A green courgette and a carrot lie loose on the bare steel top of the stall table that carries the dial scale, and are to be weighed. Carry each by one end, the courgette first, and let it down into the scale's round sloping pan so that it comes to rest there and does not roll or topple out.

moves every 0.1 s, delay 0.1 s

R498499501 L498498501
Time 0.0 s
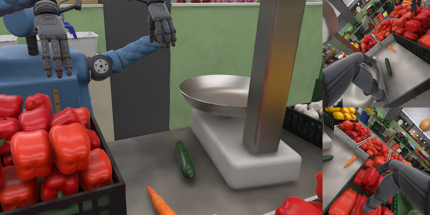C523 R432544426500600500539500408096t517487622i529606624m506607625r482607621e348520438 L496538498500600500461500592096t517513622i529394623m506393625r482393621e498544573

Lm500502500
Lm500519499r501511502
Lm500544486r504542495
Li500501500m500555464r505563468
Lm500541458r504551450
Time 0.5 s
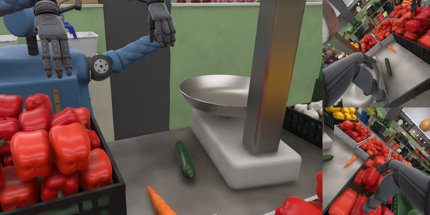C523 R432544426500600500539500408096t517487622i529606624m506607625r482607621e348520438 L496538498500600500461500592091t517513622i529394623m506416622r484410623e498544573

Lm500517470r501523457
Lm500504487
Lm500501494r500501493
L499499500i500501501m500500495r500499495
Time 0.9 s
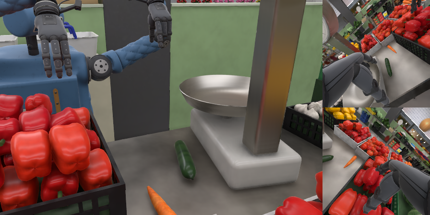C523 R432544426500600500539500408096t517487622i529606624m506607625r482607621e348520438 L496538498500600500461500592071t517513622i529395624m506456580r487461572e498544573

L498508495498498501500t500494502i499511502
L497522486496495503500t500489502i498516502
L497533478494493504500t500488501i499513500
L497539474493491505500t500488500i499508499
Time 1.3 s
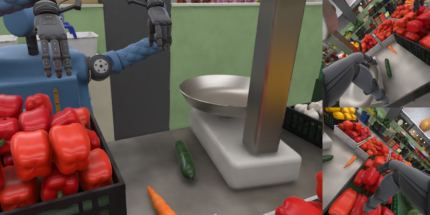C523 R432544426500600500539500408096t517487622i529606624m506607625r482607621e348520438 L495543494498600497458502591060t517508624i528406626m506456575r487460567e500548573

L497542473492491506500t500491500i500503500
L497542473492491506500t500495500i500502500
L496542472492490506500t500497500i500505500
L496543472492490506500t500490500i499513499m500501498r500500498
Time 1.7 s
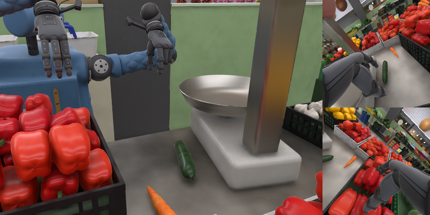C523 R432544426500600500539500408096t517487622i529606624m506607625r482607621e348520438 L495561482490598485445507583044t517495624i527413625m506456575r487460567e506565567

L496543473492491506500t500497500i500503500m500501500r500500499
L496542473492491505500t500501500i501495500m500500501r500500501
L497542472492490505500r500500501e498525496
L499542471492490506500t500503500e498519498
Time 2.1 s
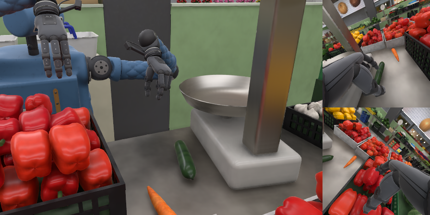C523 R432544426500600500539500408096t517487622i529606624m506607625r482607621e348520438 L493581468484595472433511573037t517490624i527418625m506457574r487460566e507582561

L504540469492491506500e499514496
L510537467492491505500e499517489
R499498501 L514528470495489504500e498527474
L514518474501487502500e499531461
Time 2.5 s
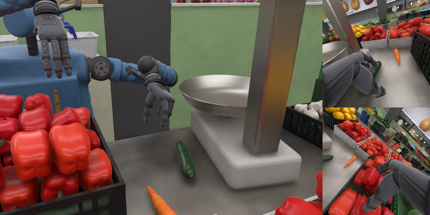C523 R432544426500600500539500408096t517487622i529606624m506607625r482607621e348520439 L495600454481589458422512561042t517493624i527414625m506456575r487460567e507590559

L513511478506486500500
L511506481509485500500
L511503484510485500500
L512502484511485499500
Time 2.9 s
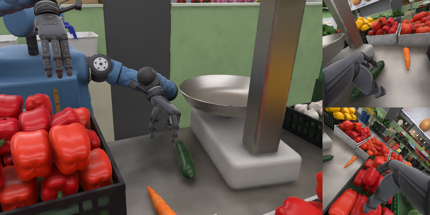C523 R432544426500600500539500408096t517487622i529606624m506607625r482607621e348520439 L502606443487591461410506544042t517493624i527414625m506456575r487460567e506601540

L513501484511485499500
L514499485511486499500
L514498486511486499500
L514498485511485499500e493485464
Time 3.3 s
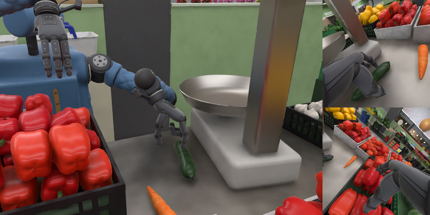C523 R432544426500600500539500408096t517487622i529606624m506607625r482607621e348520439 L508608436495597476403501523042t517493624i527414625m506456575r487460567e503601520

L513498485510485500500e499469471
L514496486510486500500e502458476
L515495489509487499500e498462476
L513496491508489499500e494470478
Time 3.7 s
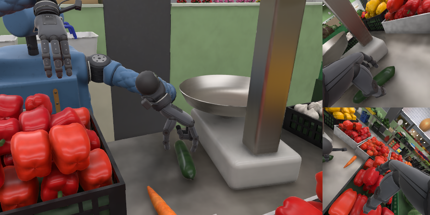C523 R432544426500600500539500408096t517487622i529606624m506607625r482607621e348520439 L515608430499600492400499501042t517493624i527414625m506456575r487460567e502588507

L508497494505492499500e494481484
hold
L499498500500500500500
hold
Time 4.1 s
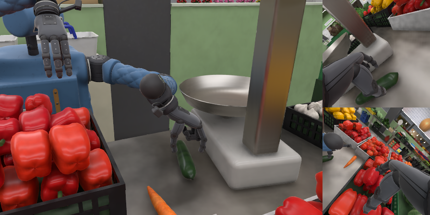C523 R432544426500600500539500408096t517487622i529606624m506607625r482607621e348520439 L519607427500600500401500488042t517493624i527414625m506456575r487460567e501579501

hold
L498505500
L499515499
L500522499
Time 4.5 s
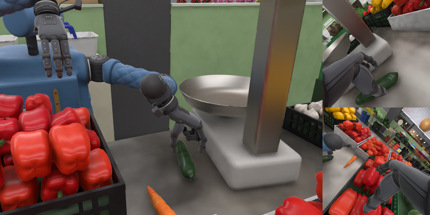C523 R432544426500600500539500408096t517487622i529606624m506607625r482607621e348520439 L519608427500600500401500489042t517493624i527414625m506456575r487460567e501580501

L499523499
L499521500
L499518500
L499515500
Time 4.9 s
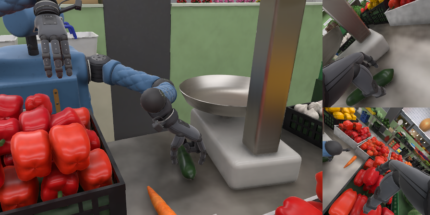C523 R432544426500600500539500408096t517487622i529606624m506607625r482607621e348520439 L520618426500600500401500489042t517493624i527414625m506456575r487460567e500585501

L498512501
L498507501
L499502501
hold
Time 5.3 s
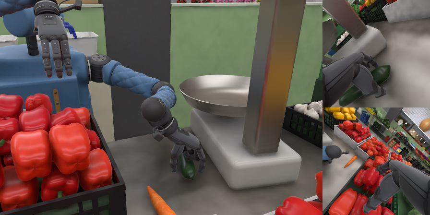C523 R432544426500600500539500408096t517487622i529606624m506607625r482607621e348520439 L520624426500600500401500489042t517493624i527414625m506456575r487460567e500588502

hold
Lt500498500i500504500
Lt500496500i500506500
hold
Li500505500
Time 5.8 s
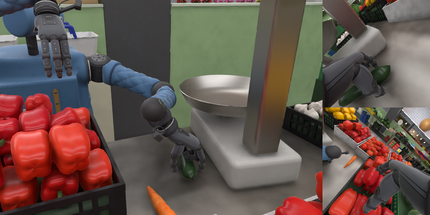C523 R432544426500600500539500408096t517487622i529606624m506607625r482607621e348520439 L520624426500600500401500489037t517491624i527418625m506456575r487460567e500588502

Lt500498500i500505500
Li500505500
Lt500498500i500505500
Lt500497500i500499500
Lt500496500i500499500
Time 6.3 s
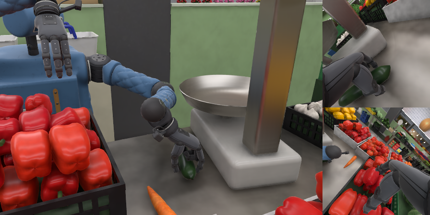C523 R432544426500600500539500408096t517487622i529606624m506607625r482607621e348520439 L520624426500600500401500489031t517488624i526424625m506456574r487460567e500588502

Lt500496500
Lt500496500
Lt500495500
Lt499500500
Lt501484497i499516497m500500499r500500499
Lt502468491i497531491m500500497r500500497
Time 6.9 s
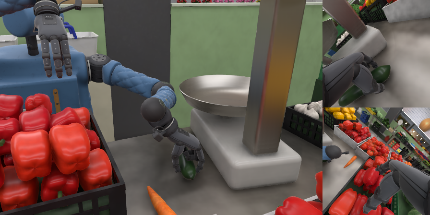C523 R432544426500600500539500408096t517487622i529606624m506607625r482607621e348520439 L520624426500600500401500489028t517483624i526423625m506456575r487460567e500588502

Lt504458485i497539484
L498496501t504460485i497537485m500500497r500500497
L499487502501501500500t507458484i497538483m500500497r500500497
L498476502m500500497r500500497e500487495
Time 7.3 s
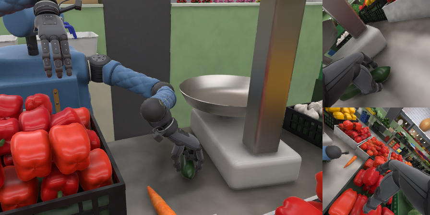C523 R433544426500600500539500408096t517487622i529606624m506607625r482607621e348520439 L520624427500600500401500489020t513478623i526427624m506456571r487460563e500588502

L496464502501500500500i497539483m500500497r500500497e499482493
L493455502503500500500t511460484m500500497r500500497e498475490
L489451501505500500500e497458488
L488449501506500500500t512460484m500500497r500499498e495444490
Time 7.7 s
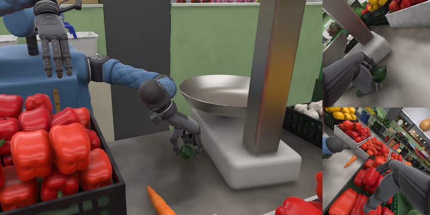C523 R432544426500600500539500408096t517487622i529606624m506607625r482607621e348520439 L518609427500600504401500489019t511478623i526429624m506456567r487460559e500580500

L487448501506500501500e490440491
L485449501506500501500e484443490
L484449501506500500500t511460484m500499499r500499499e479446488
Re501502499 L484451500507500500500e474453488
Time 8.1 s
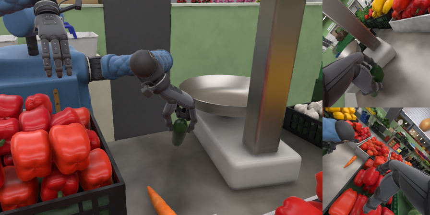C523 R432544426500600500539500408096t517487622i529606624m506607625r482607621e348520439 L512587428499599513401500489019t514478623i526429624m506456564r487459558e497555497

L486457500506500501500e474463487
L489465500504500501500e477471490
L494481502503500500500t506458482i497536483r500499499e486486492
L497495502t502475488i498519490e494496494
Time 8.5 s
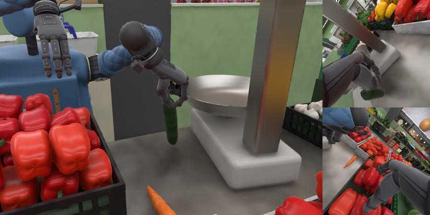C523 R432544426500600500539500408096t517487622i529606624m506607625r482607621e348520439 L507571428498598520401500489000t520459618i524450618m506455564r487458557e487537494

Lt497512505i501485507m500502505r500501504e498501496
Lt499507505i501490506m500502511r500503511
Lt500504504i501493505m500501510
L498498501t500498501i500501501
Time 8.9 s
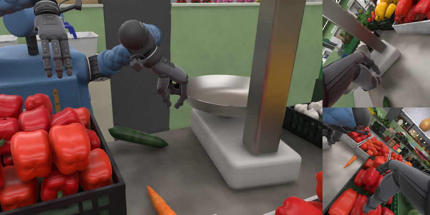C523 R432544426500600500539500408096t517487622i529606624m506607625r482607621e348520439 L507571428498598521401500489000t517465623i525440624m506457571r487460564e486536494

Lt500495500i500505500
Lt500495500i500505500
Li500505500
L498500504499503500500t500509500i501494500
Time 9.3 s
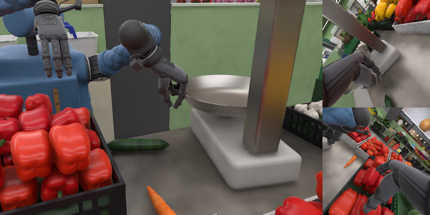C523 R432544426500600500539500408096t517487622i529606624m506607625r482607621e348520439 L507571428498598521401500489000t517460623i524444625m506456575r487460567e486536494

L496503508499508501500t500516500i501487500e509499513
L495505513498513501500t500520500i502482500e514497521
L494506515498515501500t500520500i502482500
L494507515497516502500t500519500i502482500
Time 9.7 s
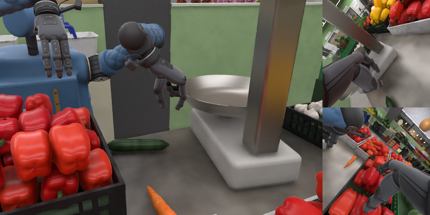C523 R432544426500600500539500408096t517487622i529606624m506607625r482607621e348520439 L506573431500598519400499504017t517476624i526430625m506456575r487460567e490535500

L494508515497517502500t500514500i501487500
L494508515498517502500
L493508515498517502500
L493508515497517501500
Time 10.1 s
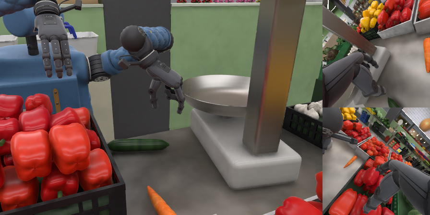C523 R432544426500600500539500408096t517487622i529606624m506607625r482607621e348520439 L504577438501599515405497530041t517493624i527415625m506456575r487460567e498538513

L494508515497516501500
L494509515498516502500
L494509514498517502500
L494510514497517502500
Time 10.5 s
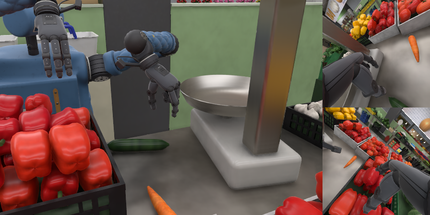C523 R432544426500600500539500408096t517487622i529606624m506607625r482607621e348520439 L501582444503599510416497554041t517493624i527415625m506456575r487460567e505544525

L494510514497516502500
L494511514498516502500e506514526
L494512514498517501500
L494514515498517501500
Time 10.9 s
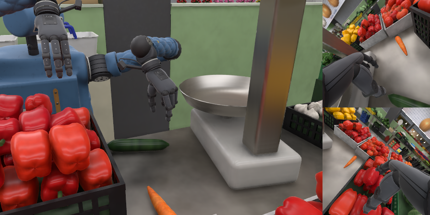C523 R432544426500600500539500408096t517487622i529606624m506607625r482607621e348520439 L499588450502600505433498574041t517493624i527415625m506456575r487460567e508551537

L493517516499517502500
L493518517499517501500
L493519516499517501500
L493519514499516502500
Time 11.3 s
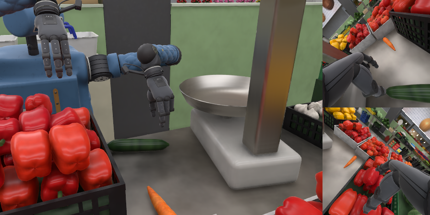C523 R432544426500600500539500408096t517487622i529606624m506607625r482607621e348520439 L497596457502600502455499589041t517493624i527415625m506456575r487460567e509560550

L494520513499516501500
L494519512499515501500
L495516509499513501500
L497511506499509501500
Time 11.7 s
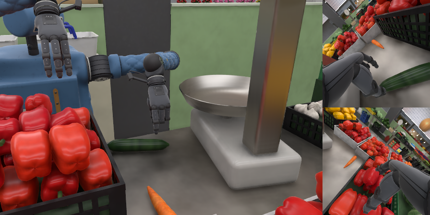C523 R432544426500600500539500408096t517487622i529606624m506607625r482607621e348520439 L494605462501600501477500597041t517493624i527415625m506456575r487460567e508568560

L498504503
L498499501500501500500
hold
hold
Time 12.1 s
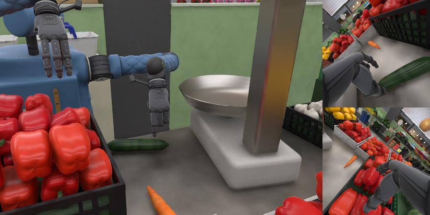C523 R432544426500600500539500408096t517487622i529606624m506607625r482607621e348520439 L494607463500600500483500599041t517493624i527415625m506456575r487460567e508570562

hold
hold
L498497501
hold
L498498501
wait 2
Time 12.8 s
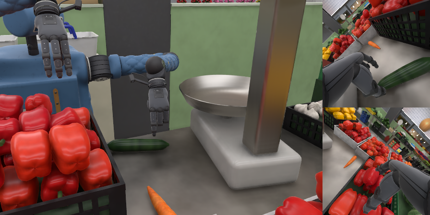C523 R432544426500600500539500408096t517487622i529606624m506607625r482607621e348520439 L494607463500600500483500599041t517493624i527415625m506456575r487460567e508570562

L498509501
L498520501
L498525501
L499524501
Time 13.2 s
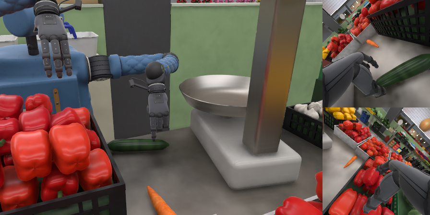C523 R432544426500600500539500408096t517487622i529606624m506607625r482607621e348520439 L494613463500600500483500599041t517493624i527415625m506456575r487460567e507571563

L499521501
L498518500
L498514500
L499511501
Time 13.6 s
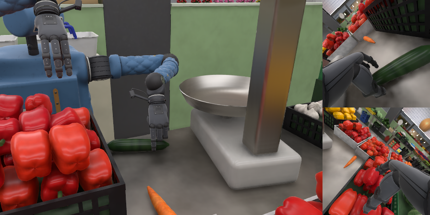C523 R432544426500600500539500408096t517487622i529606624m506607625r482607621e348520439 L493623463500600500483500599041t517493624i527415625m506456575r487460567e507572563

L499506501
hold
hold
L499500501
L499502500
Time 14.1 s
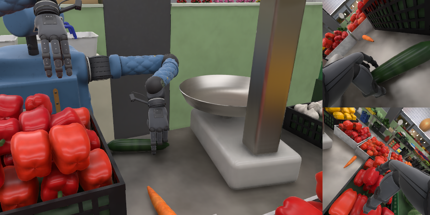C523 R432544426500600500539500408096t517487622i529606624m506607625r482607621e348520439 L493625463500600500483500599041t517493624i527415625m506456575r487460567e507572563

L499502500
L499501501
Lm500499502
Lm500499503
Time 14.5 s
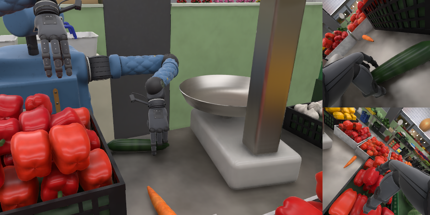C523 R432544426500600500539500408096t517487622i529606624m506607625r482607621e348520439 L494626463500600500483500599041t517493624i527415625m506457573r487460567e507572563

Lt500496500i500502500m500499502
Li500504500m500500502
Li500505500
Lt500497500i500504500
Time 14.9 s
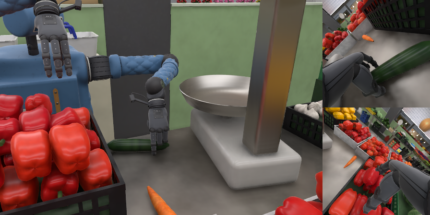C523 R432544426500600500539500408096t517487622i529606624m506607625r482607621e348520439 L494626463500600500483501599038t517491624i527416625m506456574r487460567e507572563

Li500505500
Lt500497500i500505500
Lt500497500i500505500
Lt500497500i500505500
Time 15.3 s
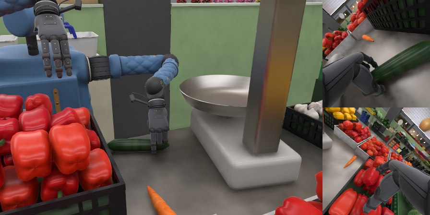C523 R432544426500600500539500408096t517487622i529606624m506607625r482607621e348520439 L494626463500600500483501599032t517488624i526422625m506457574r487460567e507572563

Lt500496500i500506500
Lt500496500i500506500
Lt500496500i500503500
Lt500496500i500500499
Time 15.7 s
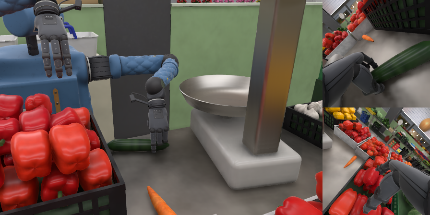C523 R432544426500600500539500408096t517487622i529606624m506607625r482607621e348520439 L494626463500600500483501599025t517484624i526428625m506457574r487460567e507572563

Lt500499500i500503500m500499501
Lt501484497i499518495m500499499r500499498
Lt502469491i497533488m500500497r500500497
Lt504459485i496541480m500500497r500500497
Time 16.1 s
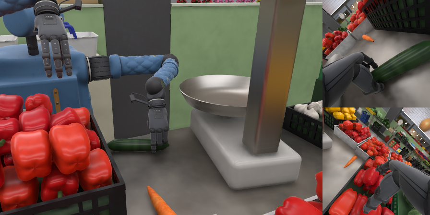C523 R432544426500600500539500408096t517487622i529606624m506607625r482607621e348520439 L494626463500600500483501599022t517481624i526430625m506456573r487460567e507572563

L499498501i497539480m500500497r500500497
L498491501t507461485i497540480m500500497r500500497
L498481501m500500497r500500497
L497470500i497540479m500500497r500500497
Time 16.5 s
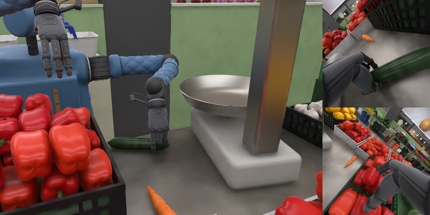C523 R433544426500600500539500408096t517487622i529606624m506607625r482607621e348520439 L493625463500600500483500599016t512477622i525432625m506456569r487460562e507572563

L497461500
L497455500t511462485m500500497r500499497
L498452500
L499452500
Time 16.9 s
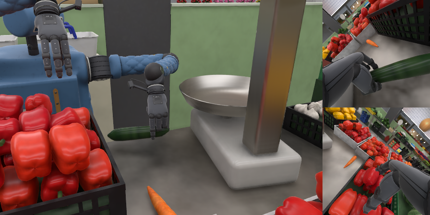C523 R432544426500600500539500408096t517487622i529606624m506607625r482607621e348520439 L493610463501600500483500599017t512477623i525432625m506455565r487459559e508570563

L499452500t511462485m500500499r500499499
Re502501500 L499453500e502483489
L500455500
L500460501
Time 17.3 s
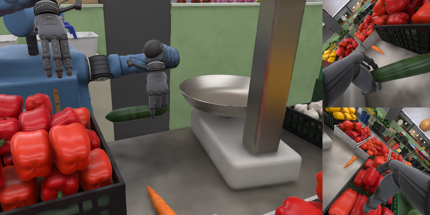C523 R432544426500600500539500408096t517487622i529606624m506607625r482607621e348520439 L493590463501600500483500599017t514477623i525432625m506455563r487458557e508565559

L500468501
L499480500
hold
L499498501
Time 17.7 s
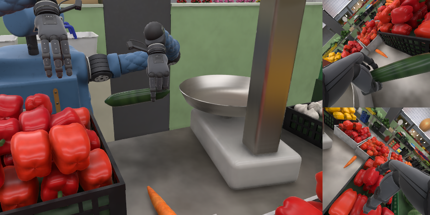C523 R432544426500600500539500408096t517487622i529606624m506607625r482607621e348520439 L494577463501600500483500599017t514477623i525432625m506455563r487458557e508560556

L499498501500500501500
hold
L500496501t511461485r500499499
L508488504500498501500
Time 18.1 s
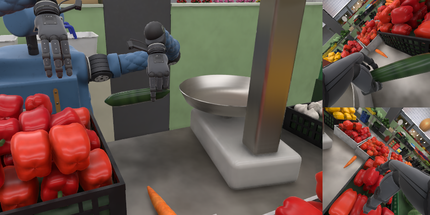C523 R432544426500600500539500408096t517487622i529606624m506607625r482607621e348520439 L494577463500600500483500599017t514477623i525432625m506455563r487458557e508560556

L518480508500495501500
L528473511499493502500
L534469513499492502500
L537469515500491501500
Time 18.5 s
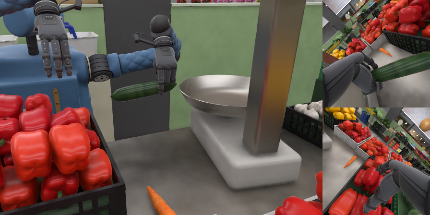C523 R432544426500600500539500408096t517487622i529606624m506607625r482607621e348520439 L502570466499600499477500597017t516478623i525432625m506455563r486457556e508560557

L539471515500491501500
L541473514500491500500e499491496
L542476514501491500500e498489497
L542478515501491500500
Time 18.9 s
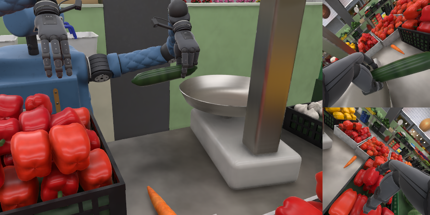C523 R432544426500600500539500408096t517487622i529606624m506607625r482607621e348520439 L520558472498600499463501593017t516477623i525432625m506455563r486457556e508557556

L543480515501491500500
L545484514501491500500
L546488513501492499500
L546493513501492499500
